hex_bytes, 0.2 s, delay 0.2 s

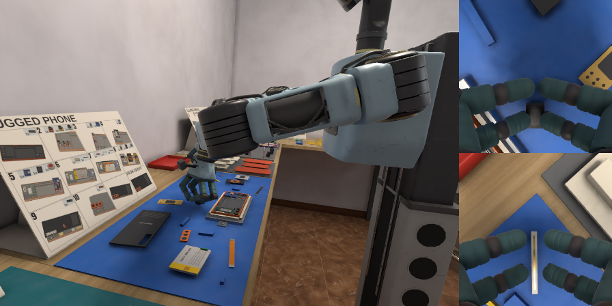R -112 295 1084, -22 93 30, 81 0 59, 13, tips 19 -15 109, 19 14 109, -19 14 109, -19 -14 109. L -86 311 698, -19 96 -18, -69 0 72, 2, tips 19 10 107, 19 -8 106, -19 -12 109, -19 12 108. Base. Camera 326, 1 21 98, 100 -6 0

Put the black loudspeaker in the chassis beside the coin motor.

800800800800800800E2F800800800800800800800800800800800800800800800800800800FFC8007E77F580080D7F780081A7F48007E67F5800800800
